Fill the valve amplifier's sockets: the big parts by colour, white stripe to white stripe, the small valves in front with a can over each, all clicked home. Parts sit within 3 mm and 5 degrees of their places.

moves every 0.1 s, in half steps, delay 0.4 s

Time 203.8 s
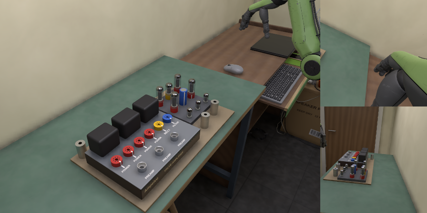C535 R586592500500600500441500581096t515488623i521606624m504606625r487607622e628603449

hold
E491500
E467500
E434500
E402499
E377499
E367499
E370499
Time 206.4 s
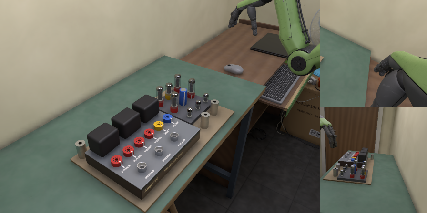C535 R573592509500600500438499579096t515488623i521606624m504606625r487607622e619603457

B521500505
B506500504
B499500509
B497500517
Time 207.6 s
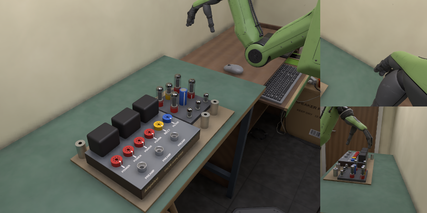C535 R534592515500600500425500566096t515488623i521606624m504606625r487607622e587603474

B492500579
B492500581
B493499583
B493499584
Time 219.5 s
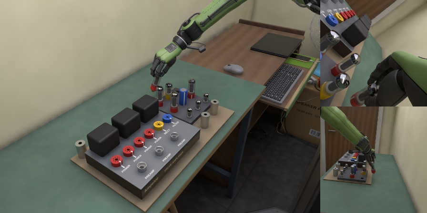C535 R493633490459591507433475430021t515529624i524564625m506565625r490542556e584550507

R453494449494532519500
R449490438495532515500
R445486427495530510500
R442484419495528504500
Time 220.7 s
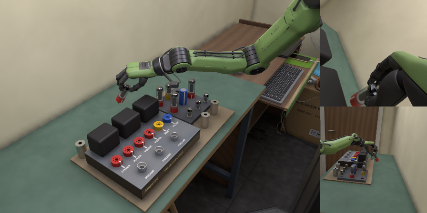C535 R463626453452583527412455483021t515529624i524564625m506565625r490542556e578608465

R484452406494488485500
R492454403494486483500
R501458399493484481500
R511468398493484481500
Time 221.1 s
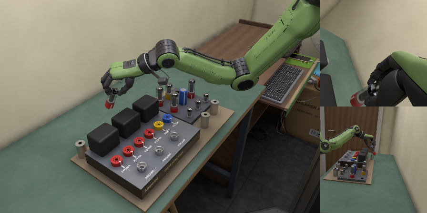C535 R456617432461589523408464484021t515529624i524564625m506565625r490542556e563611445

R517478398492482479500
R524490397493482475500
R528498402495482474500
R526510420497484475500
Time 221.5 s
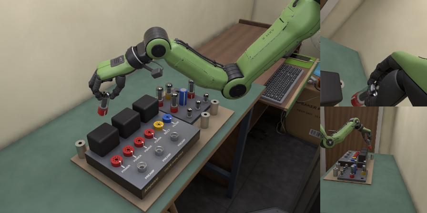C535 R455607411471594516406475476021t515529624i524564625m506565625r490543556e551606427

R521514443501486478500
R514510469501492487500
R505504490
hold
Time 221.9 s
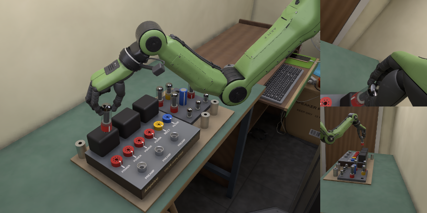C535 R460605390486599508407490464021t515529624i524564625m506565625r490543556e546601411

hold
R501520497
R500540496501498502500
R499550498
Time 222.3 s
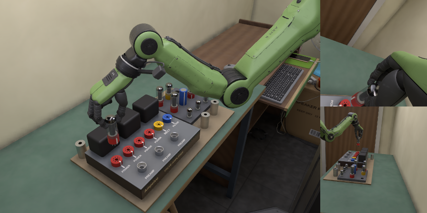C535 R463607382496600508409500458021t515529624i524564625m506565625r490543556e545598406

R500548500
R500538500
R500528500t502517495
R500518500
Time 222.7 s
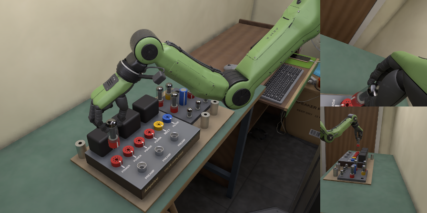C535 R463611382496600508410499457021t515529624i524564625m506565625r490543556e547600406

R500514500
R500512500
R500512500
R500512500
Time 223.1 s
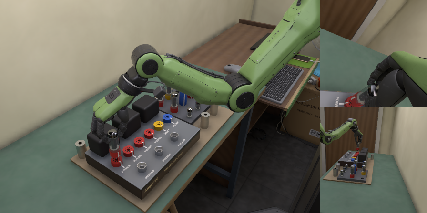C535 R463620382495600508410499457021t515529624i524564625m506565625r490543556e550603407

R501512502
R501510502503494503500
R500506500508488505500
R501504497510484505500
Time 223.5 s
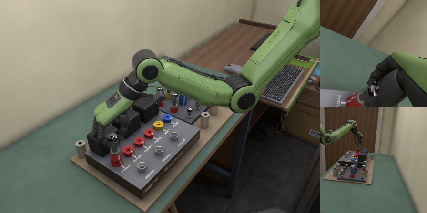C535 R463623382495600508410499457021t515529624i524564625m506565625r490543556e551604407

R501506497510484505500
R501506497508490504500
R500506500503496501500
hold
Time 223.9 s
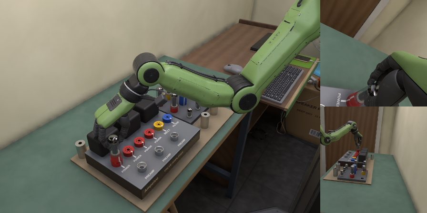C535 R463624382492599510412498453021t515529624i524564625m506565625r490543556e552605407

hold
R500506500503496501500
R500506500505492502500
R500506500505494502500
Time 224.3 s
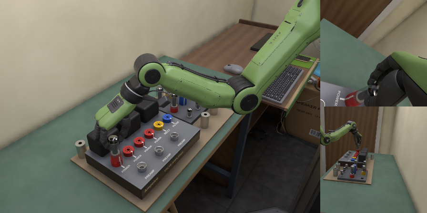C535 R463624382489598514416498447021t515529624i524564625m506565625r490543556e552605407

R501506502
hold
hold
R501514502t501520493i498490497m500490496
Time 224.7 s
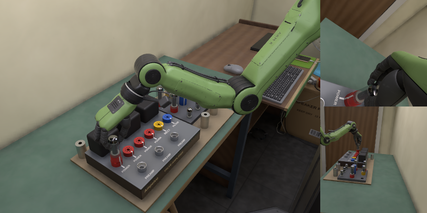C535 R463624382487598516417498444021t515529624i524564625m506565625r490543556e552605407

R501522502t503531487i498485494m499485493
R501530502t503533486i498484494m499483492
R501536502t504533486
Rm500484493
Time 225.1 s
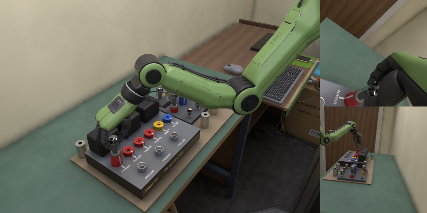C535 R463624382487598516418498443021t515529624i524564625m506565625r490543556e553605407

R501534502t505533486
hold
hold
R499520498
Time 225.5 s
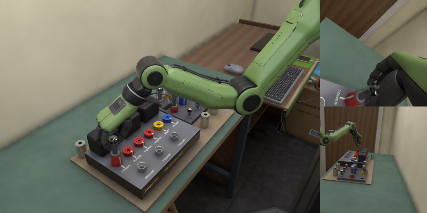C535 R464625382485598516418497443019t514530624i525563624m505565625r490543556e553605407

R499508498
R499502498
R500498500t503526490i497488496m500488495
Rt501509498i499496499m500496499
Rt500499500i500501500m500501500
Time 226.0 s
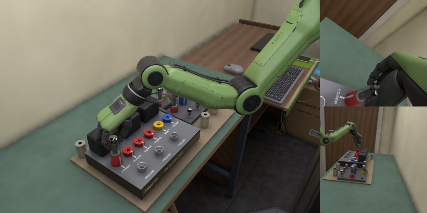C535 R464625382485598516418497443019t514530624i525563624m505565625r490543556e553606407

Rt500498500i501502500m500502500
Rt500497500i500503500m500503500
Rt500497500i500504500m500504500
R500496500t501493500i499507500m501507500r500498504
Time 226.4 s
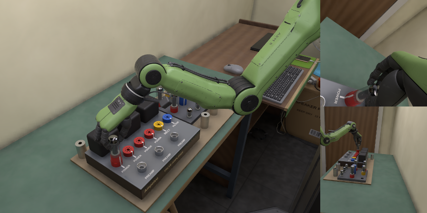C535 R464625382487598516418498443021t514529624i524563625m505565625r490543556e553605407

R500478500t501494500m501505500r500497506
R503458503t501496500r500497507
R514450516493510505500i500502500r500499506
R527456533487520511500m501500500r500500504
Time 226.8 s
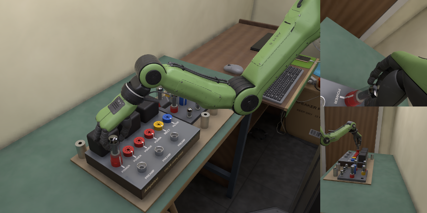C535 R464625382487598516418499443028t514525624i525567625m505569625r490543556e553605407

R546480553485526512500r500501503
R559502568486528509500
R567520575488530509500r500500501
R567532577491528510500
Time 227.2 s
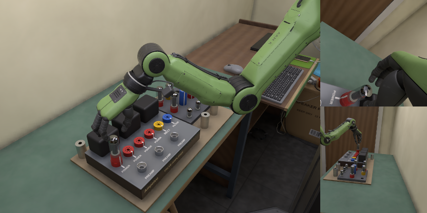C535 R465616384485598514415495448038t515520624i524573625m506573625r490540564e552605407

R567538577493526509500
R567536577493524511500
R567536577493522511500
R567536577494518513500
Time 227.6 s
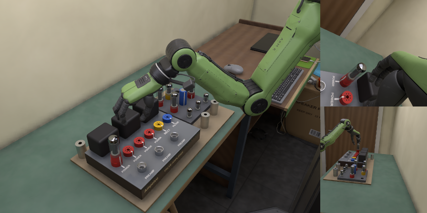C535 R478617398479598508407483467038t515520624i524573625m507573625r490540566e565614417

R564530574492514514500
R559526572492510514500
R550520567493504511500
R544516560492498507500
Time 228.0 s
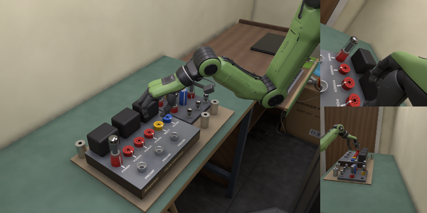C535 R492625415473596507405474485038t515520624i524573625m507573625r490540566e586621436

R537512552491494505500
R528508547491490503500
R520506542491486499500
R511504536492482496500
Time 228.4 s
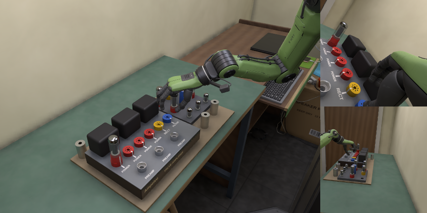C535 R504630429464593503407464491038t515520624i524573625m507573625r490540566e605613464

R506502532493480492500
R500498530491478488500
R493496528493476486500
R486494525494476483500
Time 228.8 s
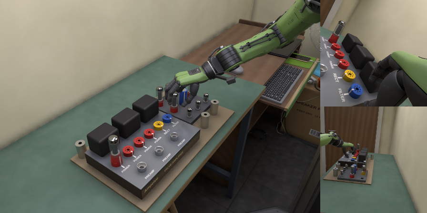C535 R510632439463593493408463485038t515520624i524573625m507573625r490540566e608592490

R483490523493474481500
R481488522494474479500
R481486524496474478500
R484488525496476478500
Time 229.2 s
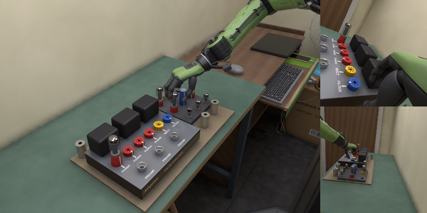C535 R510631445474595482409469472038t515520624i524573625m507573625r490540566e596565505

R488490530495478476500
R495494534497478475500
R501498538500480477500
R508502538501482480500
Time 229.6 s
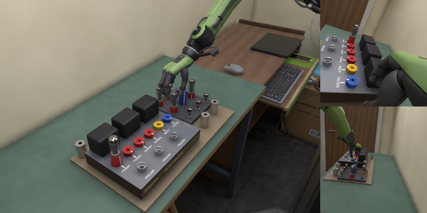C535 R506629450493597475412482455038t515520624i524573625m507573625r490540566e577541506

R507502523500490487500
R503500507
hold
hold
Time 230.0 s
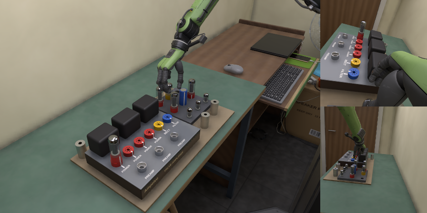C535 R507628457513596474418496443038t515520624i524573625m507573625r490540566e565530501

R500502500
R500512500e500510500
R500524500e499524498
R499532498e497532499
R497528499e497528499
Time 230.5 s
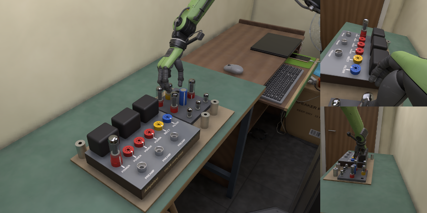C535 R508628459518595474420499440038t515520624i524573625m507573625r490540566e563529499

hold
R500502500
hold
hold
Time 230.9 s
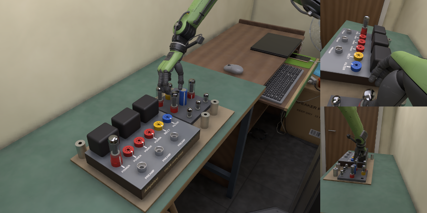C535 R508633459518595475420499440038t515520624i524573625m507573625r490540566e563533499

hold
R501508497503504501500t500502500i500498500m500498500
R501516497505510502500t500504500i499499501
R503518497508514504500t500502500i499498500m500497500
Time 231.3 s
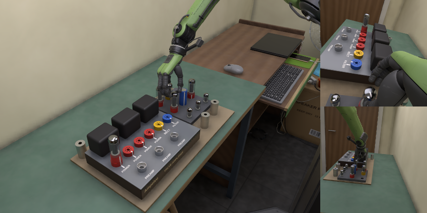C535 R507634459518595474420499440038t515520624i524573625m507573625r490540566e563535499

R502518499508514504500t500504500i500496500m500495500
Ri500495500m500495500
Rt500503500m500495500
R499500498t500503500i500496500m500495500
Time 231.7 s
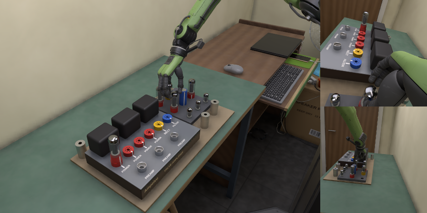C535 R508636459516596476418499443036t515522624i524572625m507572625r490540566e563536500

Rt500503500i500495500m500495500
Rt500499500i500495500m500499500
Rt500501500i500499500m500499499
Rt500508498i499498499m500496498r500500499
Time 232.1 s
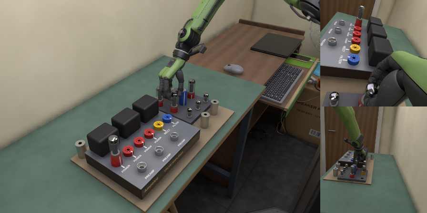C535 R508639459513597478414500448027t515525624i524568625m507567625r490540566e564537500

Rt501516496i499496498m499493497r500500497
R498498501t501513497m499494498
R494484502496490495500i500495498r500500497
R491468503492482490500i499494499m500493498r500500497
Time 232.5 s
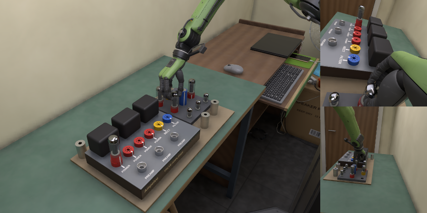C535 R508638459513597478414500448025t515524624i524564626m507564625r490540566e564537500

R487466500489490498500
R483472496486506507500t501512497i499494499r500500497
R478476493487518516500t501514496i499493498m500493497r500501497
R472480493489524521500t501516496m500492497
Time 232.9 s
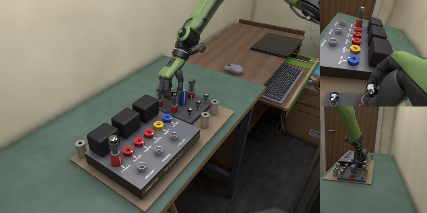C535 R507637459515596477416500446023t515527624i524565625m506564625r490540563e563536500

R465482498491528522500i499492498r500501497
R457482505496530523500r500501498
R456484512498530522500r500501498
R459488517499532520500
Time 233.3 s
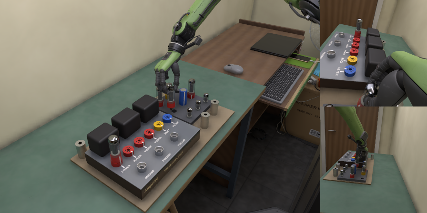C535 R503631459511594469415492447022t515527624i523564625m506563625r490540559e566537501

R466494519501532519500
R472498521500532517500
R476502515498532518500
R478504510496534517500
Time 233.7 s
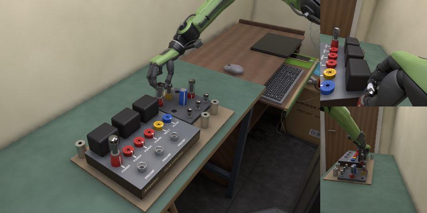C535 R494627459488593465409476467022t516527624i524564626m506563625r490542557e575545505

R480506503496534517500
R479506495496534517500
R474504486497534514500
R466502478496534512500
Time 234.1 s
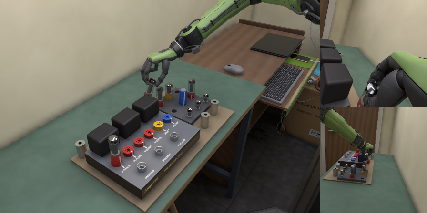C535 R486626464468590469407464489022t516527624i524564626m506563625r490542556e583557506

R457496465497534510500
R445488450497532503500
R439478433497528497500
R439468422497520493500
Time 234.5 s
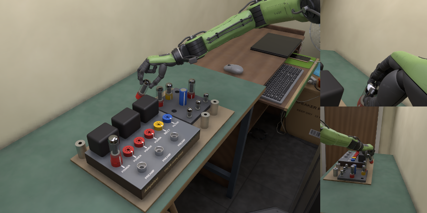C535 R481627464452584477413454514022t516527624i524564626m506563625r490542556e591579501

R447458415498512488500
R455452414497504486500
R468448414496498484500t500516495r500501500
R478448412496494484500
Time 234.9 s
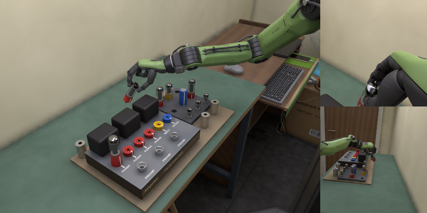C535 R470625454445582487420452535022t516527624i524564626m506563625r490542556e585607480

R489448408496490484500
R499454404496486482500
R512464401495484481500
R522476400493482477500
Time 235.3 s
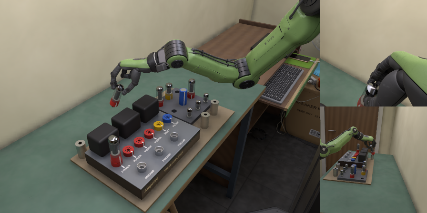C535 R461616436453587488417461540022t515527624i524564626m506563625r490542556e567616455

R530490403495480474500
R534502408496480472500
R532510426498482473500
R525514446500486477500
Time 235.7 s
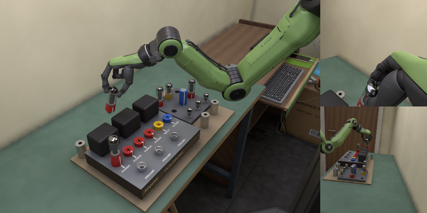C535 R461606415466592481409474533022t515527624i524564626m506563625r490543556e555614435

R515510471501492485500
R505504490
hold
hold
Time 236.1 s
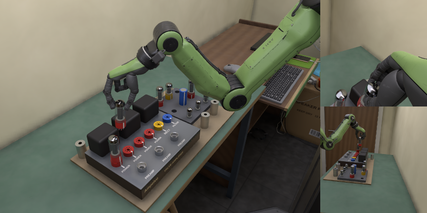C535 R468606396488596475402493520022t515527624i524564626m506563625r490543556e550611419

R503520497505492502500
R504538494510484505500
R502548495508486505500
R499548498
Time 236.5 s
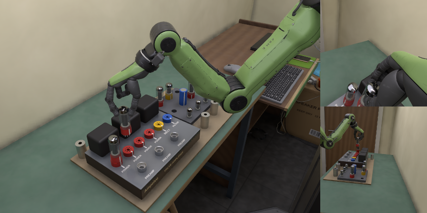C535 R470607393496597475401500516022t515527624i524564626m506563625r490543556e549610416

R500540500
R500528500
R500518500
R500512500
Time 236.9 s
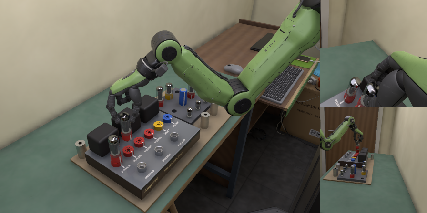C535 R471614392495598480400497508022t515527624i524564626m506563625r490543556e553613416

R500510500
R502512499
R502516499502496499500
R501516502506494500500
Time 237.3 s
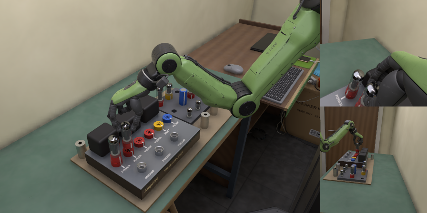C535 R471621392495598480400496508022t515527624i524564626m506563625r490543556e557616417

R499510503
R500504500502498499500
hold
hold
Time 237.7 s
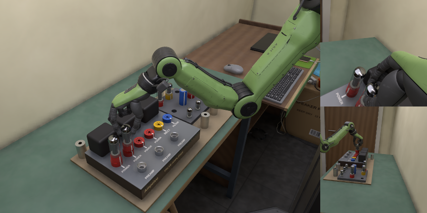C535 R471624392495598480400496507022t515527624i524564626m506563625r490543556e558616417

R500512500t501519495i499490497m499490496
R503520501t502530489i498485494m499485493
R503526501t503532488i497483494m499484493
R501532502t503533487i497483494m500483493
